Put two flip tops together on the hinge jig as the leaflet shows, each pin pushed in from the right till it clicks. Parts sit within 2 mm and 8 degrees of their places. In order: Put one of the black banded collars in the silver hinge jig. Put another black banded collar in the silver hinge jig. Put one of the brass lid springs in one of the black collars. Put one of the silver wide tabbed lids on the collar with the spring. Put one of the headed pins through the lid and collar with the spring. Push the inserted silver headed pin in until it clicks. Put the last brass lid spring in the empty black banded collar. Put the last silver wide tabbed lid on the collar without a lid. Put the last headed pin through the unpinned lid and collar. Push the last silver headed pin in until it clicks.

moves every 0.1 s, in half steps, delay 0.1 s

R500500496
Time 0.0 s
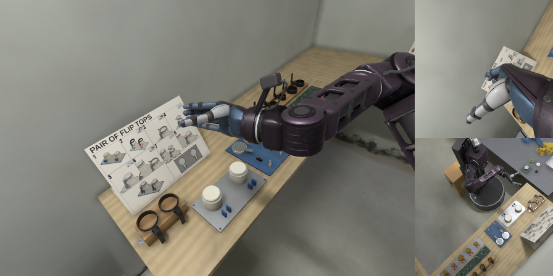C540 R480551332400494493492532594081t513490603i518589604m503590605r489590602l476588586e582552344

R500494498
R500484498e502486500
R500468496e502470500
R500456496e500460500
R500448496e502456500
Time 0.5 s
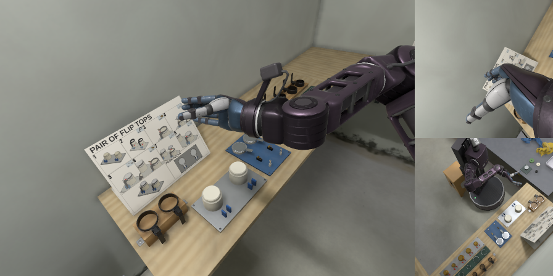C540 R480546332400494493492532594081t513490603i518589604m503590605r489590602l476588586e582549344

R500450496e502456500
R500454496e502458500
R500462498e502462502
R500460498e502462502
R500458498e502460502
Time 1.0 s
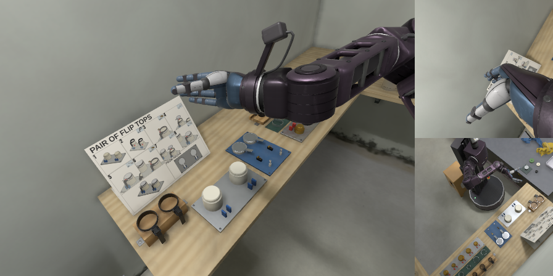C540 R480533332400494493492532594081t513490603i518589604m503590605r489590602l476588586e582535344

R500458496e502458500
R500460496e502460500
R500462496e502462502
R500464498e502462504
R502472498e500466504
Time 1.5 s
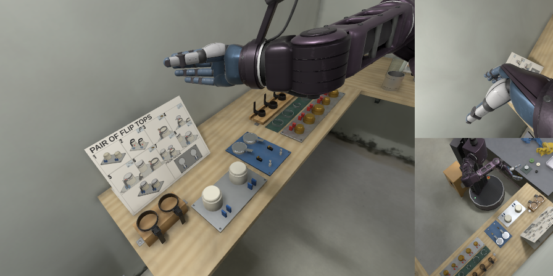C540 R480523332400494493492532594081t513490603i518589604m503590605r489590602l476588586e582527344

hold
R500496496
hold
hold
hold
hold
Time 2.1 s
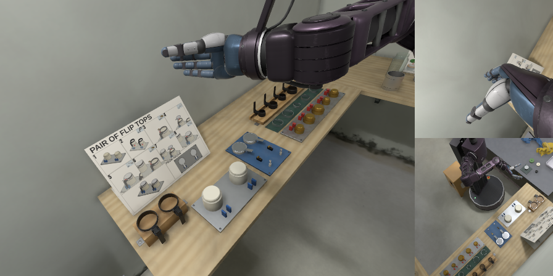C540 R480521332400494493492532594081t513490603i518589604m503590605r489590602l476588586e582522344

R498502494498498498500
R492512488494494496500
R485528478488490492500
R479546465478484487500
R473562451468476483500
R470572437459470481500e480514503
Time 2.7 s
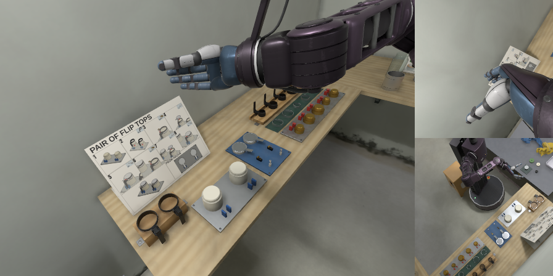C540 R477529326401500485486544589081t513490603i518589604m503590605r489590602l476588586e578525345

R472578423449466479500e476516503
R475578407439464478500e470522503
R481574392429462476500e466530505
R485564382419462476500e464534503
R491546380407464479500e462540503
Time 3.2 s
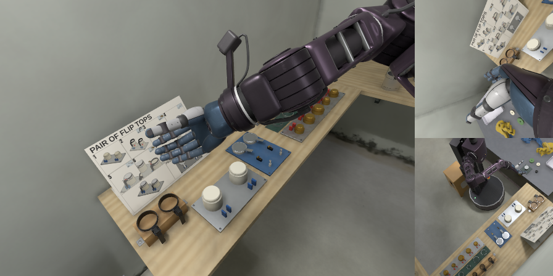C540 R471548302411501454477585547081t513490603i518589604m503590605r490590602l476588586e570531345

R493526384397470481500e462546503
R491504396391480483500e460550501
R484486416385490481500e460556499
R472476445381500481500e460560497
R461476477381512479500
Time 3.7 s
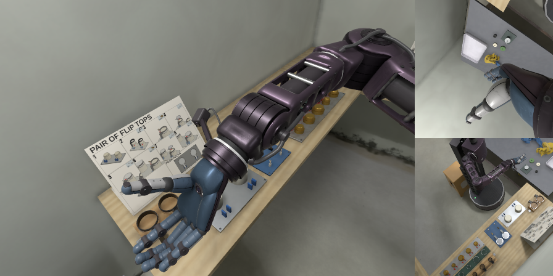C540 R468551278418470450490592461081t513490603i518589604m503590605r490590602l476588586e561540345

R450488509381524475500e466572495
R441508538383534471500
R436540564389544463500e472576489
R442572574397550457500e474572485
R454604575409554451500e480570485
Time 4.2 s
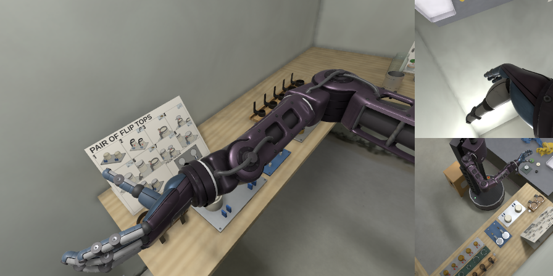C540 R454551285405470511484515402081t513490603i518589604m503590605r489590602l476588586e552557343

R472630569420556446500e486570484
R492648556430554442500e488564482
R509656544438552440500e491560482
R527654525446546439500e493554482
R542646511456540439500e493546482
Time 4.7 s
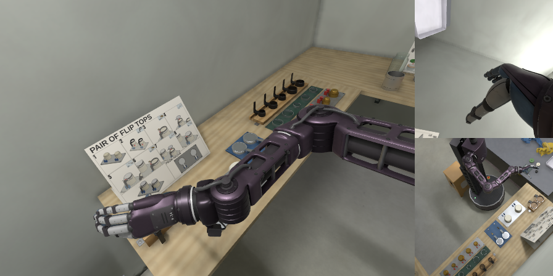C540 R449591304429545554431472434081t513490603i518589604m503590605r489590602l476588586e548577338

R550626499464532443500e496538484
R552606491471526451500e498534486
R548582487477520459500e500528488
R540562485483514466500e498522488
R528540487489508476500e498514492
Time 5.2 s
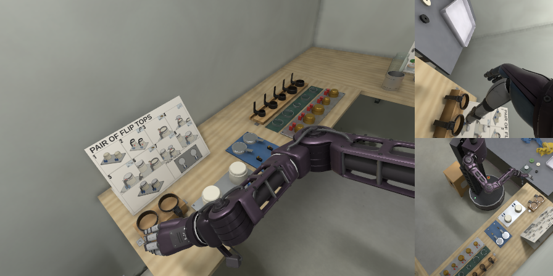C540 R463622303472583548409494459081t513490603i518589604m503590605r489590602l476588586e548586334

R518522491496506486500
R508506496
R502500496
hold
hold
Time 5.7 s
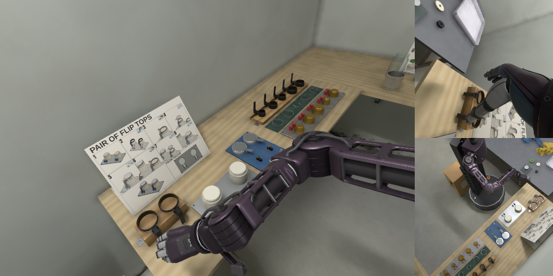C540 R466626302481586547407500463081t513490603i518589604m503590605r489590602l476588586e548587333

hold
hold
R500498496
hold
R500496496
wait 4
Ri501500500r500491501l500498501
Rm501500500r500464495l502480506
Ri502500500m502500500r502447473l505455497
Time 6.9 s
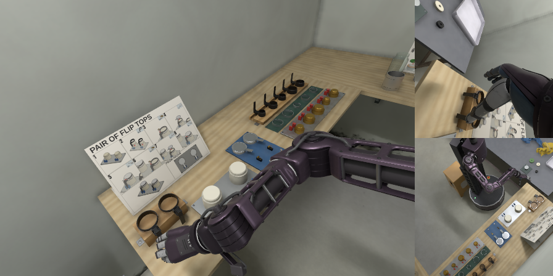C540 R466626302481586547407500463081t513490603i518589604m504590605r489576603l477582589e547587333

Rr502457456l506449473
Rr502481461l504468460
hold
Rl500500488
Rl500501497
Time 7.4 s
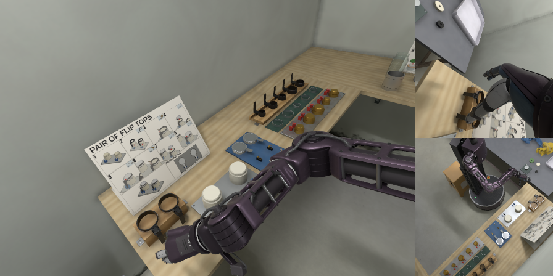C540 R466626302481586547407500463081t513489603i520589604m505590605r491533557l482532552e547587333

Rr500500499l500500498 B504499498
B515496494
B529492489
R494506504 B541489484
B549487480
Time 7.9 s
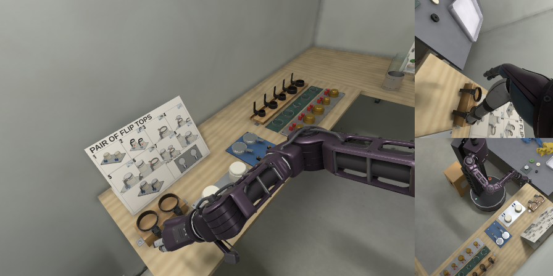C540 R461625313483586547406500466081t513489603i520589604m505590605r491533556l482532550e542587343

B553486478
B552486479
B549487481
B540489484
B526493489
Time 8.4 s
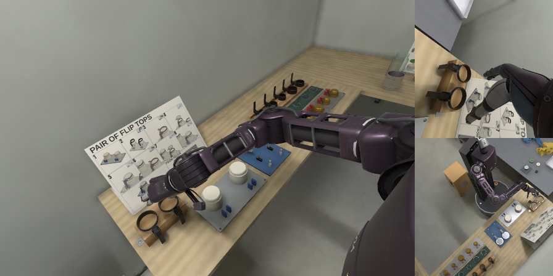C540 R447626344487587548404500473081t513489603i520589604m505590605r491533556l482532550e532587366

B513497495
hold
hold
hold
hold
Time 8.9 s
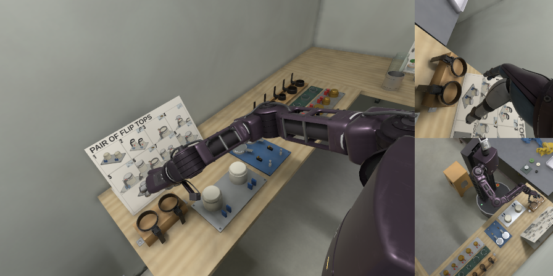C540 R446625346487586549404500473081t513489603i520589604m505590605r491533556l482532550e530587369

hold
hold
hold
R498518500t500502501i500499501m500498500
R496540506t500505501i500496501m500497500r500501499
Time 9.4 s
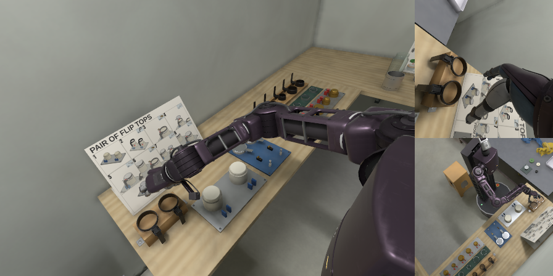C540 R446627347487586548404500473081t513490603i520589604m505589605r491533556l482532550e530588368

R492564512t500501500i500498501m500499500r500501500
R492574514i500501500
R492572512t500498500
R494556508
R496532504
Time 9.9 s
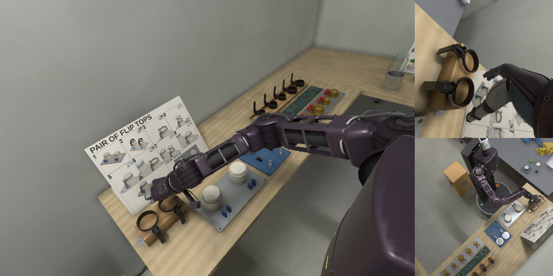C540 R444644351487586548404500474081t513491604i520587605m505588605r492534556l482532550e531596365

R500512500
R500502498
R500500498500502500500
hold
hold
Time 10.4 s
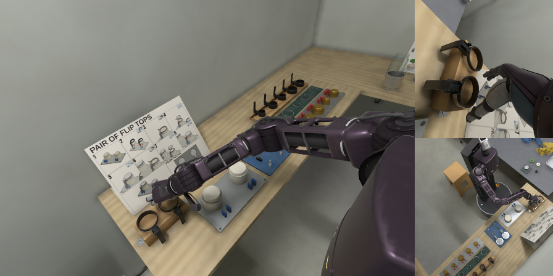C540 R444646351487587548403500474081t513491604i520587605m505588605r492534556l482532550e531597364

R500514496
R502530496
R502540496
R500536496
R500524496500500502500
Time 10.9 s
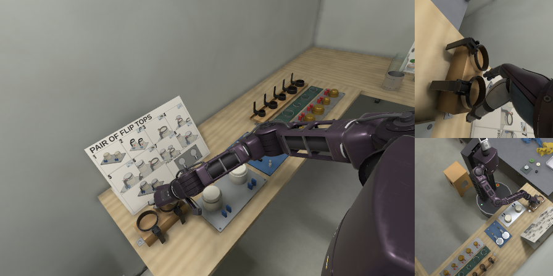C540 R444653351487587548403500474081t513491604i520587605m505588605r492534556l482532550e532600362

R500512498
hold
hold
hold
Rt500508501i500488501m500488500
hold
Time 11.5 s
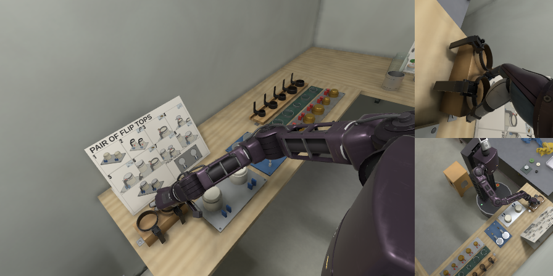C540 R443655351487587548403499474080t513493604i520584606m505585605r492534556l482532550e532601361

Ri500494500
Ri500501499m500497500
Rt500514502i500496501m500494500r500500499l500501499
Rt501530500i499487501m500487499r500500497l501500498
Rt502541495i499481500m500480497l501500498
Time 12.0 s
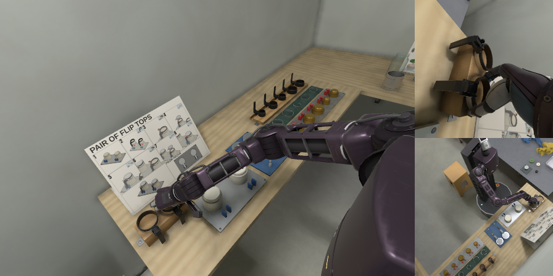C540 R444655351487587548403499474065t513500605i520578606m505578605r492534554l482533549e532601361

Ri499481500l501500498
Ri499480499m500479496r500500498l501500498
Rr500500498l501500498
Rr500500498l500500498
hold
Rr500500498l500500498
hold
hold
Rr500501498l500501499
R502502498
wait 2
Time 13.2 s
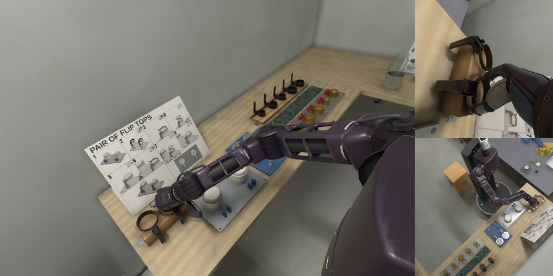C540 R444655351486587548403499474064t513501605i520577606m505578605r492535548l482534544e532601361

R500480498e496484508
R502460498e496474516
R508446498
R520450497
R548458499
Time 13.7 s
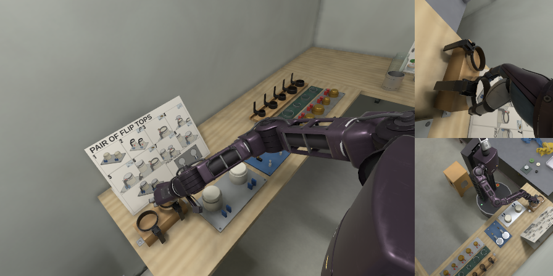C540 R446645351486586548403499474064t513501605i520577606m505577605r492535548l482534544e533596366

R576472498
R596482505
R604488515
R603492527
R599498539e599476533
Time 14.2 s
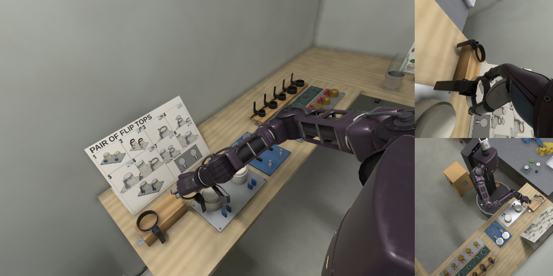C540 R469641354486586548403499474064t513501605i520577606m505577605r492535548l482534544e554595375

R595504551500500498500e603468529
R592508559500498498500e605464521
R588508564e602462513
R584508564e596458507
R580510566
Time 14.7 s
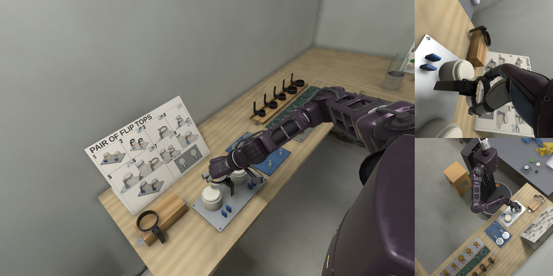C540 R493642370486587548404499473064t513501605i520577606m505577605r492535548l482534544e580585381

R576510566
R562510556
R545508543
R525504523
R510502510
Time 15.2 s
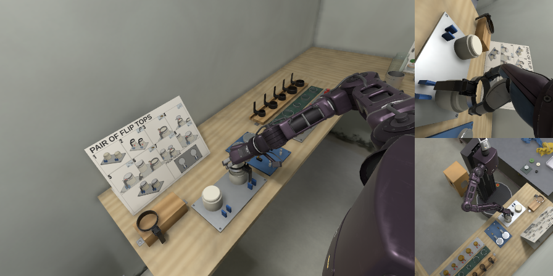C540 R507644384486587548404500473064t513501605i520577606m505577605r492535548l482534544e595578379

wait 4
R498498498
hold
R498498498
hold
hold
R500512498498498500500
R502524498494498498500
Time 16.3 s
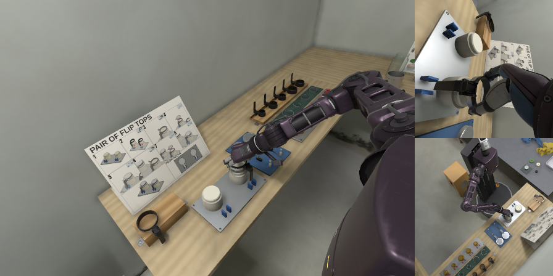C540 R507645384486587548404500473064t513501605i520577606m505577605r492535548l482534544e595578379

R502530498
R500528498
R500524498
R500518498
R500510498
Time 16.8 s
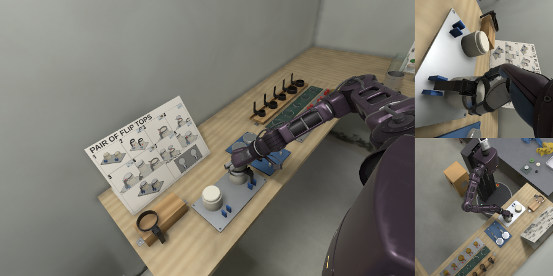C540 R508651384487588546404500473064t513501605i520577606m505577605r492535548l482534544e594580379

R500504498
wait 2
Rt501529498i498486500m500484498r500501499l500501499
Rt500510501i499495501m500495500l500501500
Rt500499500i500501500m500501500r500499500l500500501
Rt500497500i500503500m500503500r500499501l500499501
Rt500496500i500505500m500505500
Rt500493499i500506500m500510500r500499502l501499502
Ri500506499m500508500r500499505l501499503
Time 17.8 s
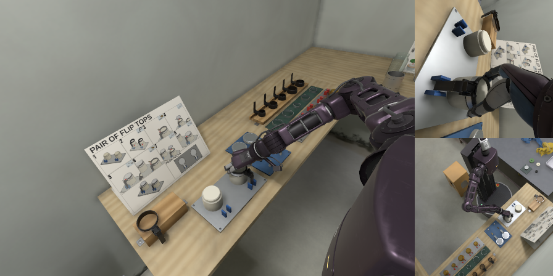C540 R508653384487588546404500473074t513496605i520582606m505582605r492534548l482534544e593581379

Rm500504500
R498496498
R498476498r500500502l500500501
R496456496t499500500l500500501
R482448489r500500502l500500501
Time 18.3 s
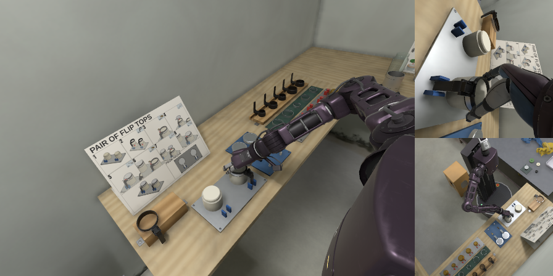C540 R508650384487588546404500473081t513491604i520585606m505588605r492533553l482533547e594579379

R463452477l500500501
R435470460l500500502
R410488446
R400496441502500500500e402542505
R398496439e394536499
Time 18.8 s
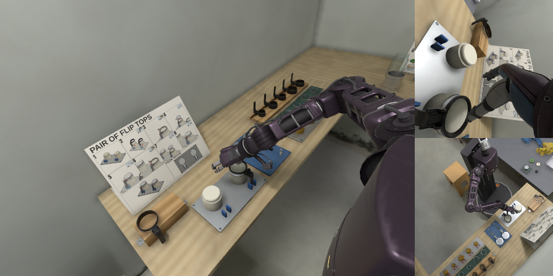C540 R495642376487588546404500472081t512492604i520585606m505588605r492533555l482533549e584582381

R400496437e392534491
R400496439e393532481
R400498439502502502500e393528473
R400496439
R400496437
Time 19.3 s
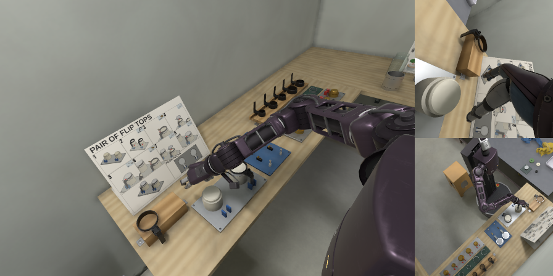C540 R466641359487587547404500473081t512492604i520585606m505588605r492533555l482533550e549592375

R402496439
R402496439
R402496439502500500500
R404498439e408496433
R410502442502500502500e418494430
